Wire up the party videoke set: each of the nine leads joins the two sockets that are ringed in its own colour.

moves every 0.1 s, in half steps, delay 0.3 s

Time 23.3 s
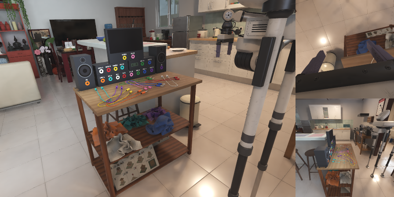C523 R621548521501600500418500443110e697509479

hold
R492498501502500501500
R479496502503500502500
R456494503508498506500
R434490507513496509500
R417486510518496513500e473482537
R406486511518496516500e467476540
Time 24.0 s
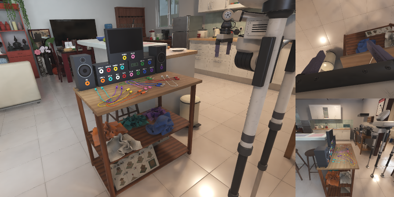C523 R618547521500600501418500443110e697508480

R404486510518496516500e461482548
R403486509518496516500e457506567
R404484510518496516500e454506568
R404486510518496516500e448514573
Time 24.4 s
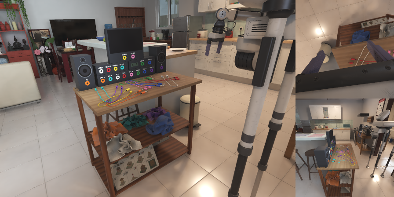C523 R601545523491599513420500440110e692505487

R403484512520496514500e443510570
R403486512518496516500
R403486512518496516500e437502558
R404484510518496516500e434506558
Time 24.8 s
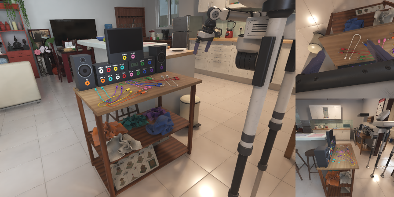C523 R582542525481595525421500438110e682505500

R405486509518496516500
R411488510517496514500e436496538
R425488508515496513500e443512538
R447492506510498510500e455518532
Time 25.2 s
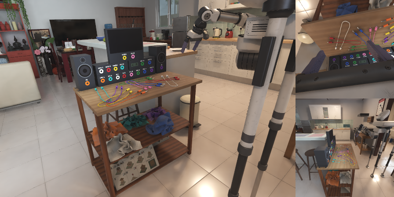C523 R562539528470589536423500436110e669506513

R470496503507500505500e474510519
hold
hold
R502500501
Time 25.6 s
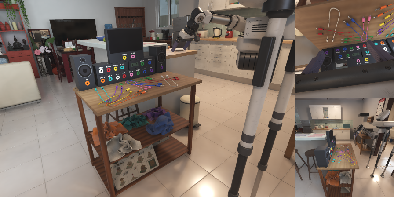C523 R549537529463582543424500435110e658507521

hold
R500498500
R500490500e502492501
R500474500e502476501
R500456500e502460501
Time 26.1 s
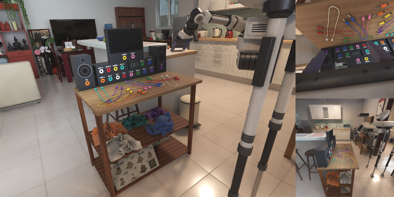C523 R548537529463582544424500435110e656507521

R500446500e501452498
R500448500e501454498
R500456500e500460500
R500460500e502462501
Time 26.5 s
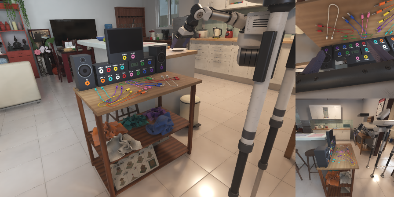C523 R548530529463582544424500435110e656503521

R500462500e502462501
R500464500e503462500
R500474500e504466501
R500488500e503480502
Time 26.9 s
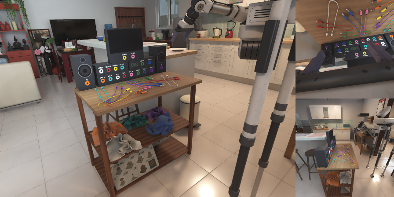C523 R548521529463582544424500435110e656494521

Re502492501
hold
hold
hold
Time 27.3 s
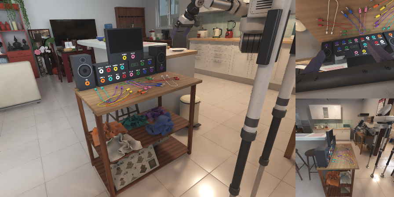C523 R548517529463582544424500435110e656488521

hold
B502502500
B508508500
B516516500
B524524500
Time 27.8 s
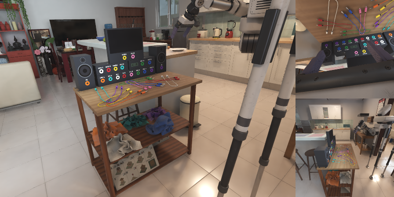C523 R548517529463582544424500435110e656488521

B531531500
B536536500
B540540500
B542542500
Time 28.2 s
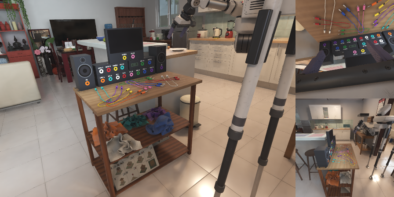C523 R541517531463582544424500435110e649488523

B542542500
B541541500
B538538500
B535534500
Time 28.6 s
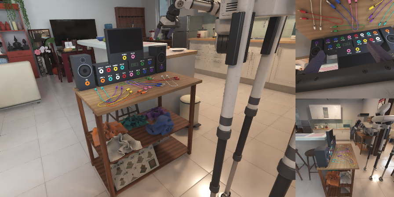C523 R519517535463582544424500435110e627488527

B529529500
B522522500
B514515500
hold
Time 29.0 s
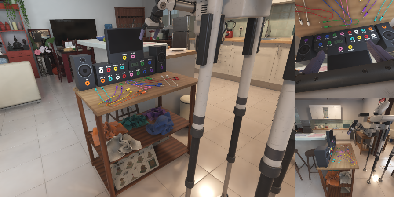C523 R497517539463582544424500435110e605488531

hold
hold
hold
hold
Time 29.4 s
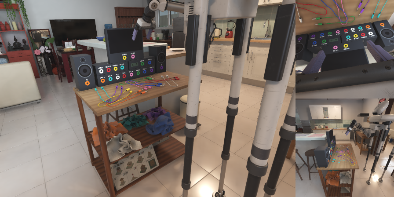C523 R488517540463582544424500435110e596488532

hold
hold
R496506495500498500460
R490514486500498500460
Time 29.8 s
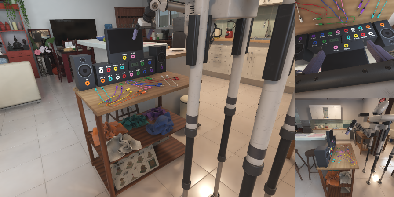C523 R488517540463582544424500435110e596488532

R481526474500496500460
R473536461500494500460
R462550446498492499460
R455560436498490499460e447496519
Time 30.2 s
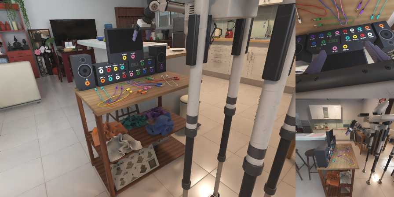C523 R487518538463582543425500434095e596488533

R451568428498490499460e434494520
R447572426498490499460e423496521
R445574422498488499460e410502522
R445574422498488499472e404504520
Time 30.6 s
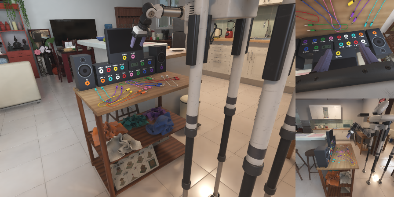C523 R479529528461582541428500430063e588488536

R447574423500488500500e399506514
R447572423500488500500
R447574423498488499500
R445574422498488499500
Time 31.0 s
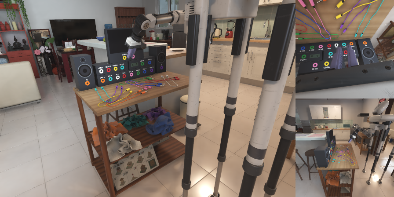C523 R468544512458583537434500425014e570488540

R447574423498488499500e384530491
R447572423498488499500e385532482
R446572424498488499500e390540478
R446574424498488499500e394548473
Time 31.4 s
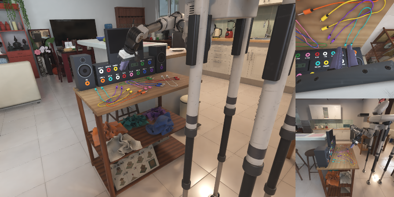C523 R457559496456583533440500420014e548492542

R446574427500488500500e400548468
R450572432500490500500e410548465
R453570445498490499500e429548469
R459566458498490499500e447544474
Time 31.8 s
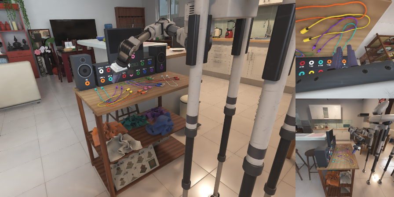C523 R447574481454584529447500415014e525500538

R469558475500490500500e467538484
R476546485500492500500e480532490
R486532495500494500500e491520496
R490518500e495512497
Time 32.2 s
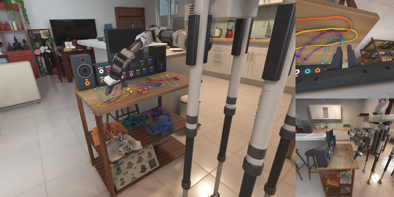C523 R438586472453585526452500412014e509509531

R496510502e502504504
Re500502500
hold
hold
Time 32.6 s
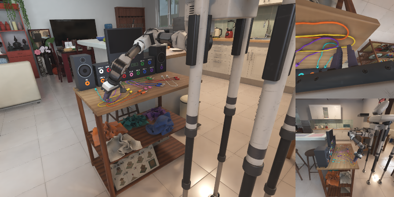C523 R434594470452585524456501410014e506514529

R500498500
hold
hold
R502498501500502500500
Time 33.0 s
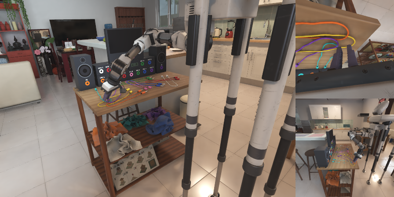C523 R434594470452585524456500410014e506514529

R502494501498506499500
R503488502497512500500
R507484505499518502500
R509480509500524500500
R510476510500530500500e487490488
R514478515500536500500
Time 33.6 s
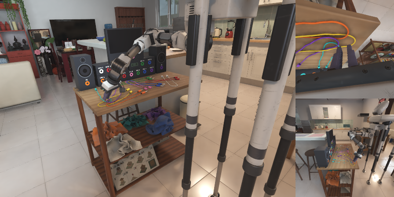C523 R435592470453585525452500412014e506514529

R517480517500538500500
R518486523500540500500
R521492525501540498500e492502494
R523496526500540500500e495504497
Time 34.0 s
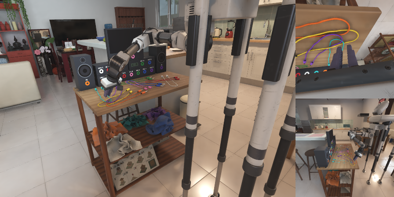C523 R437589472458585532439499421014e504513528

R523498526500540500500e497506498
R523502526500540500500e500512503
R520504527500538500500e498512499
R517506524500538500500e497510498
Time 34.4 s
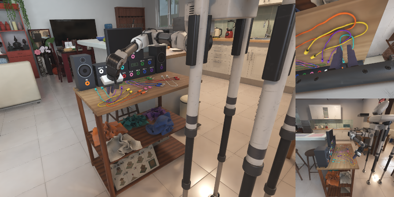C523 R441586477470585544417500444014e503514527

R515512520501540498500e490500493
R509514519500540500500e485490487
R506518516500540500500e483496486
R502522514500536500500e485512487
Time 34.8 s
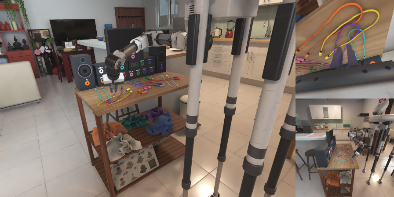C523 R445587482483585550405499468014e503516527

R500522510500534500500
R497520508500528500500
R498514506500522500500
R499510504500516500500
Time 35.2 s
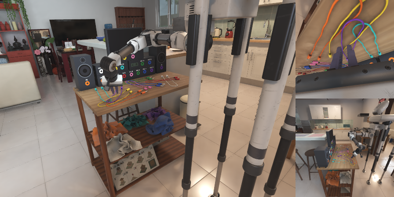C523 R447590486497585553400500495014e500516525

R499506504500510500500
hold
R500502500
hold
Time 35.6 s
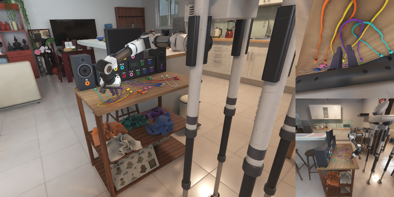C523 R446593487506585553401500512014e498520523

hold
hold
R502504497500500500508
R505510496
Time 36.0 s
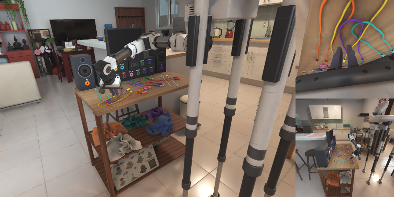C523 R446594487507585553401500514014e498521523

R507520500500498500500
R507526507
R505528513e507510505
R504528515e507508505
R502524514e505506503
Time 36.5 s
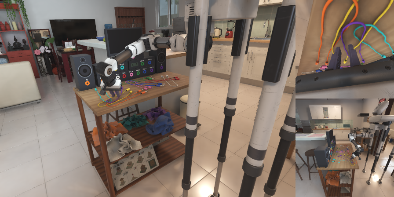C523 R447596487507585553401500513020e498522523

R502518511e505508503
R501512508498500499496e503504502
hold
hold
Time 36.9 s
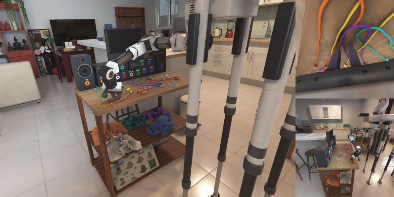C523 R448601489507585553401500513022e500523524

R498510506500500503496
hold
R497510508500500503496
hold
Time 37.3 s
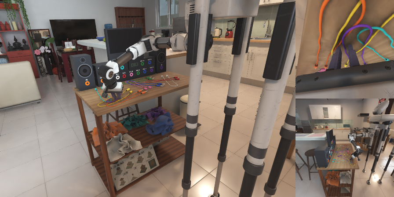C523 R448601489508585552401502513015e500523524

R495510507500500503497
hold
R495510507500500503497
hold
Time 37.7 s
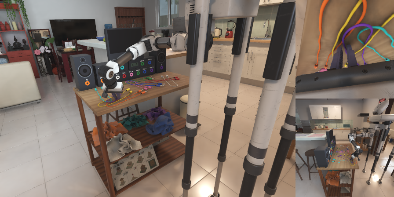C523 R449601490508585552401501513010e500524524

R497510505500498503497
hold
hold
hold
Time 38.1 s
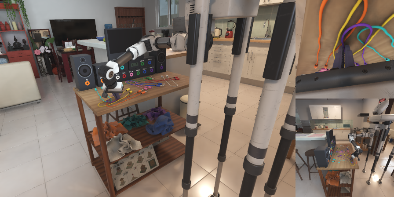C523 R449601490508585552401501513003e500524524

hold
R494512508499500504505
R493510510
R493498510499502504500
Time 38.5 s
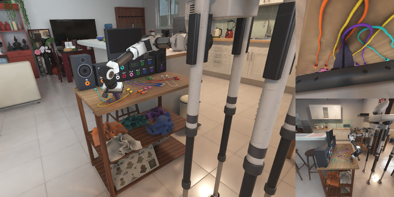C523 R449601490508585552401501512003e500523524

R495482511
R496460512498500503500
R499436512496500502505
R498420516494500501500
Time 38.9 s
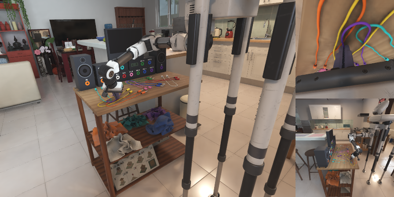C523 R448600491507585552401500513003e500523525

R495410524494500501500e526426516
R493400530493500500500e527402510
R491390533492500501500e533410509
R491388533492500501500e538434512
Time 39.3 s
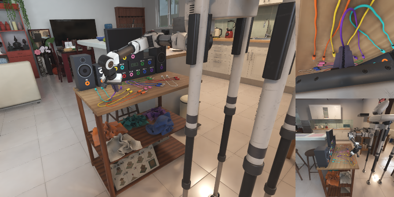C523 R447587494505587549401499513003e504518528

R490388535492500501500e536448511
R491390533493496500500e534450507
R492392531493492500500e534454504
R494396525496486499500e532456503
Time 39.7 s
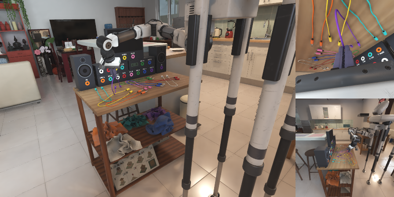C523 R446566500504589545401498513003e511501531

R495402521497480500500e530460502
R498408516497472500500e532460500
R501412513498468499500
R502414511500462500500
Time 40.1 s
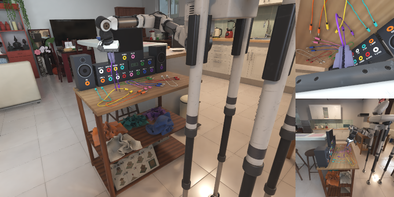C523 R445547506502591541400499508003e518492532

R501418508502460501500
R501420508502458501500
R501418508500458500500e529476501
R501418508500458500500e527476500
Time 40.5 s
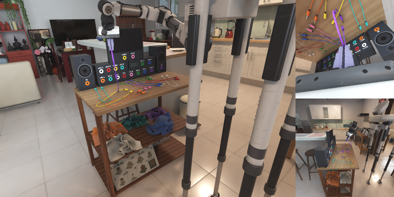C523 R444526509492592539402499482003e525485532

R501418508502460501500e526480499
R501418508502458501500e520486500
R500418510503458500500e516488499
R500424510501462498500e511488498
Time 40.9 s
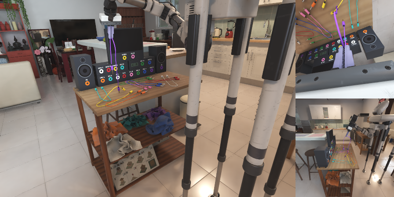C523 R445510510481592535411499454003e531480533

R500432507500466500500e508490496
R500442507500470500500e507492497
R501454506502476501500e504494498
R500470503502484501500e501494498
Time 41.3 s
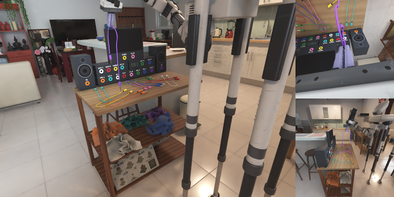C523 R445494512472592529427499432003e534478533

R500482503500490500500
R500492503
hold
R500500500
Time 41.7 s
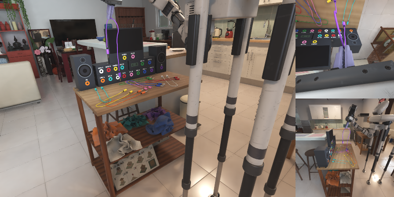C523 R445486513467591525438499421003e535476532

hold
hold
hold
hold
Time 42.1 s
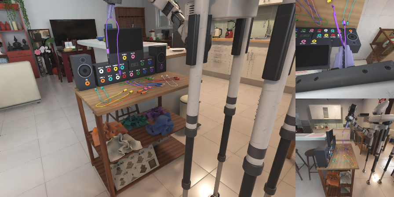C523 R445485513467591524439499421003e535476532

hold
hold
hold
hold
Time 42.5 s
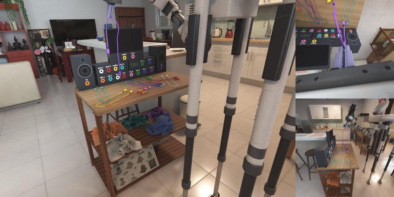C523 R445485513467591524439499421003e535476532

hold
hold
hold
hold
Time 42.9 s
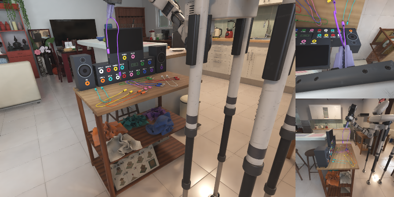C523 R445485513467591524439499421003e535476532

hold
hold
hold
hold
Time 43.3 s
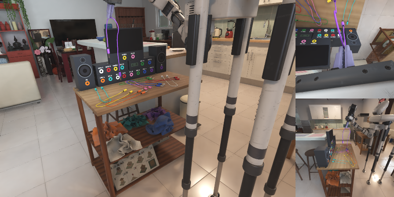C523 R445485513467591524439499421003e535476532

hold
hold
hold
hold
